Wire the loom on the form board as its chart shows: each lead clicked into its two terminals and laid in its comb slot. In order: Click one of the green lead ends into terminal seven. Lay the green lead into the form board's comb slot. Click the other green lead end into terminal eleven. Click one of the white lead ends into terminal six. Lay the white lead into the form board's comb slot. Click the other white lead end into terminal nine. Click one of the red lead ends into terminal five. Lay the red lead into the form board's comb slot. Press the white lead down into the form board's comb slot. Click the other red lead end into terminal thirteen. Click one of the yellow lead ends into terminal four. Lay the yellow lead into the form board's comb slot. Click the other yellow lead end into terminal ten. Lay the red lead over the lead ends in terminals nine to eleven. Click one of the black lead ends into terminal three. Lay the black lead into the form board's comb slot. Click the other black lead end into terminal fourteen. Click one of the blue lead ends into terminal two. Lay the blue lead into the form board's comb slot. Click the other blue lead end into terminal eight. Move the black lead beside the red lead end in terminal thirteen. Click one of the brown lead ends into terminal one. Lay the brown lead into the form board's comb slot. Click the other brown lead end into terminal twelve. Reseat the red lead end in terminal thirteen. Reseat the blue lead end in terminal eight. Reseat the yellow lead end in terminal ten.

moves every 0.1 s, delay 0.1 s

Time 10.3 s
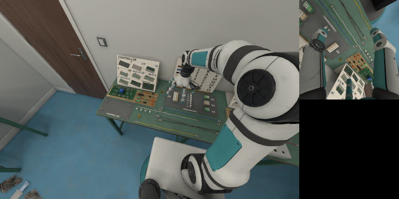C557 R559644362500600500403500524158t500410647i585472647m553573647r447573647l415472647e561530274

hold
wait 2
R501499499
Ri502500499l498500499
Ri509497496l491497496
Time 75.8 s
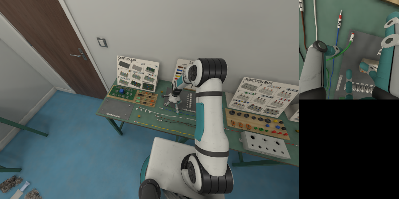C557 R561713379500600500580500559061t500461641i612464629m523531640r477531641l387464629e562567321

R510500508500497501500
R507500504
hold
hold
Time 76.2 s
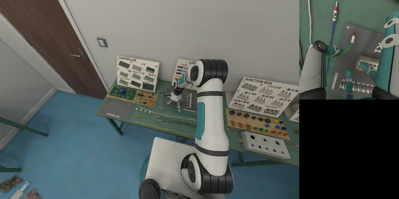C557 R564714382499600500579501562061t500461641i612464629m523531640r477531641l387464629e564568322

hold
hold
Rt500497502
hold
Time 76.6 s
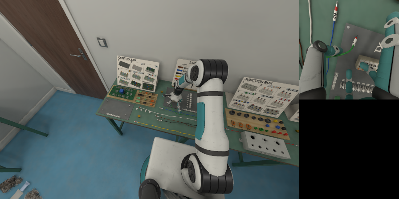C557 R564714382499600500579501561062t500460642i612464629m523531640r477531641l387464629e564568322

Rt500497502
Rt500497502
Rt500497502
Rt500497501
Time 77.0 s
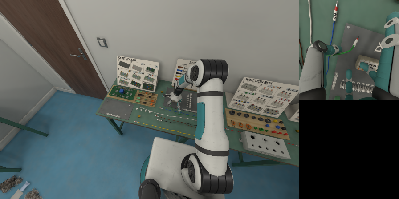C557 R564714382499600500579501561065t500456644i612464629m523531640r477531641l387464629e564568322

Rt500497501
Rt500497501
hold
Rt500498501
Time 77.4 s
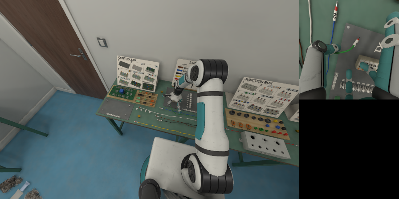C557 R564714382499600500579501561067t500453645i612464629m523531640r477531641l387464629e564568322

hold
Rt500499501
hold
R501498499501499500500t500501500m499499498r501499498
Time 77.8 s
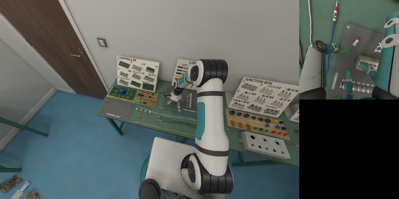C557 R564714382499600500579501561068t500451646i612464629m523531640r477531641l387464629e564568322

R500494499501498500500t500505500m497496494r503496494
R499490499500497500500t500508496m495493492r505493492
R499490499500492500500t500510493m494492495r506492495
R499493499500486499500t500510489m494492497r506492497
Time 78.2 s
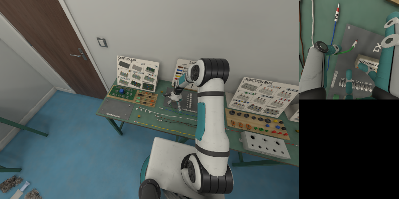C557 R563711382499600500575500567052t500460643i612464629m518525633r482525634l387464629e563566321

R499495499500484499500t500510490m494492499r506492499
R498496500500484500500t500510494m494492500
R497497499500484500500t500509497m497496500r503496500
R497497499501485500500t500507499m497496500r503496500
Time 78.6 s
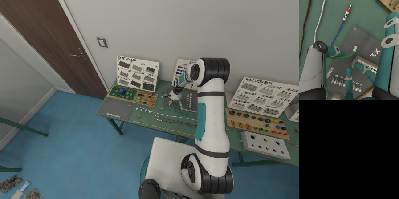C557 R562709382500600500554500584028t500474633i612464629m511516633r488517633l387464629e562565320

R498498499501491500500t500505500
R499499499500497500500t500505500
R500499499t500505500
Rt500505500
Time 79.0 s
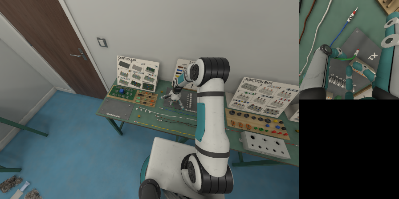C557 R562709382500600500549499587021t500479633i612464629m510514633r490514633l387464629e562565320

Rt500501499i499500501m498498499r501498499l501500501
Rt500501500i501500500m500501500r500499500l501500500
Rt500501500m500501500
Rl499499499
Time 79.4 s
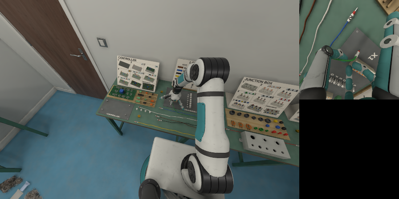C557 R562709382500600500550499587018t500482633i613463629m509514632r490513632l390464632e562565320

Rt500501500l498499498
Rl496499496
R502500501l498500498
R505503506
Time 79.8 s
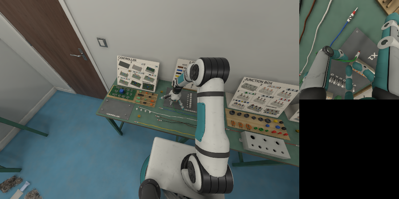C557 R562709382500600500550499587018t500483632i612464630m510514633r490513633l388464629e562565320

R506505509
R505507508
R504509505
R503510502
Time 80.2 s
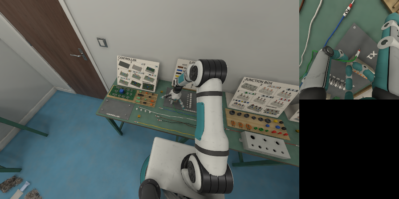C557 R564713386500600500550500587018t500483632i612464630m510514633r490513633l387464629e563569323

R502508500
hold
R501500499
hold
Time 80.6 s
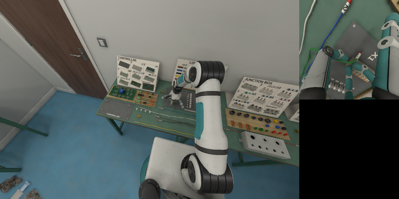C557 R564715386500600500550500587018t500483632i612464630m510514633r490513633l387464629e563571324

hold
hold
Rt500497501
Rt500494504
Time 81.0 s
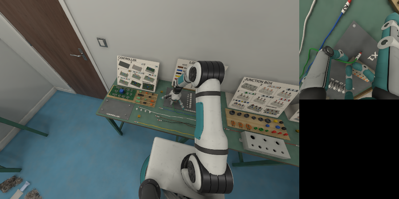C557 R564715386500600500550499587018t500482633i612464630m510514633r490513633l387464629e563571324

hold
Rt500494504
Rt500494504
Rt500494503
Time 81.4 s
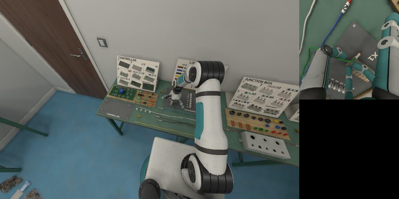C557 R564715386500600500550499587024t500474638i612464630m510514633r490513633l387464629e563571324

Rt500494503
Rt500494503
Rt500493503
Rt500493503
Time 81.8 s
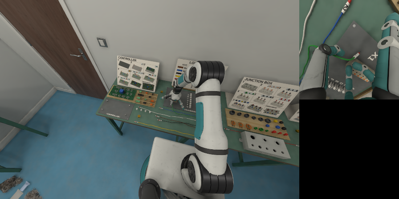C557 R564715386500600500550499587029t500466642i612464630m510514633r490513633l387464629e563571324

Rt500493502
Rt500493502
Rt500493502
Rt500493502
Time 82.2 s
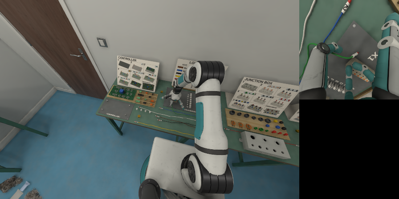C557 R564715386500600500550499587035t500457645i612464630m510514633r490513633l387464629e563571324

Rt500493502
Rt500493501
Rt500493501
Rt500493501
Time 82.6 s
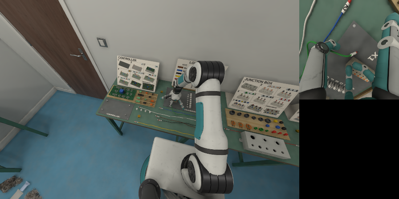C557 R564715386500600500550499587041t500448647i612464630m510514633r490513633l387464629e563571324

Rt500493501
Rt500492501
Rt500492500
Rt500492500
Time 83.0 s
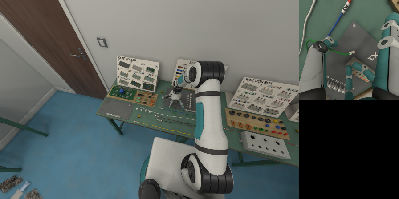C557 R564715386500600500550499587047t500439648i612464630m510514633r490513633l387464629e563571324

Rt500492500
Rt500492500
Rt500492499
Rt500492499
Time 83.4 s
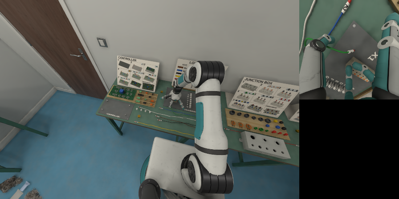C557 R564715386500600500550499587055t500427648i612464630m510514633r490513633l387464629e563571324

Rt500492499
Rt500492499
hold
Rt500496499
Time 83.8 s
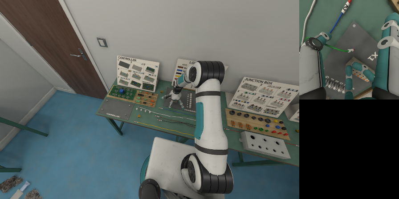C557 R564715386500600500550499587061t500419647i612464630m510514633r490513633l387464629e563571324

Rt500497499
hold
hold
hold
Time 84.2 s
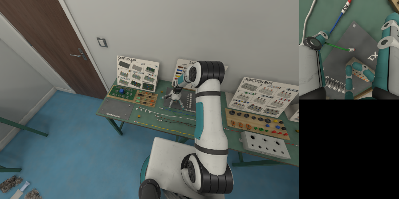C557 R564715386500600500550499587062t500416646i612464630m510514633r490513633l387464629e563571324

hold
hold
R500492499
R500485499
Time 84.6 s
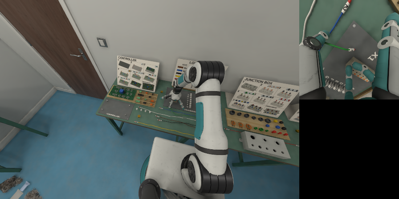C557 R564714386500600500550499587063t500416646i612464630m510514633r490513633l387464629e563570323

R501482499
R501483499
R501483499
R501484499
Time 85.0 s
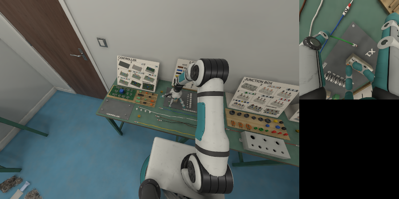C557 R564706386500600501550499587063t500416646i612464630m510514633r490513633l387464629e563566321

R501489499
hold
hold
hold
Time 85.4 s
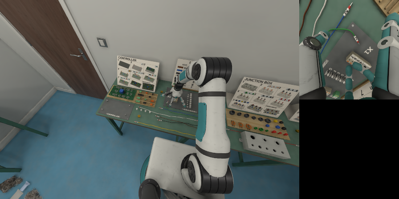C557 R564704386500600500550499587063t500416646i612464630m510514633r490513633l387464629e563564320

hold
R499499498500507500500t500508501m502501500r499502500
R497499497500513500500t500511501
R497499497500516500500t500513501
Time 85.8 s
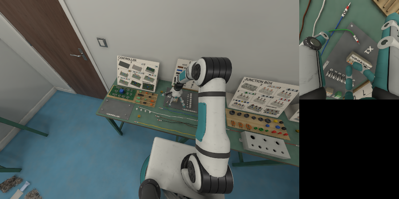C557 R563705386500600500558500582060t500423646i612464630m511515632r489514633l387464629e563564320

R497499497500516500500t500511500
R497498497500516500500t500510500
R497498497500516500500t500507500
R497498497500516501500t500505500
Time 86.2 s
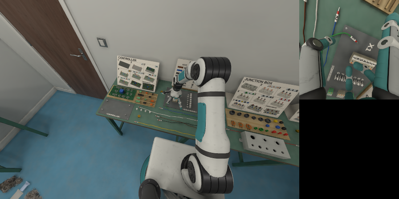C557 R562704385501600500576500565052t500436647i612464630m511515633r489515633l387464629e562563319

R497499497500516501500t500502500
R497499497501516500500t500499500
R497498497501516500500t500498500
R497498497500517500500t500497500
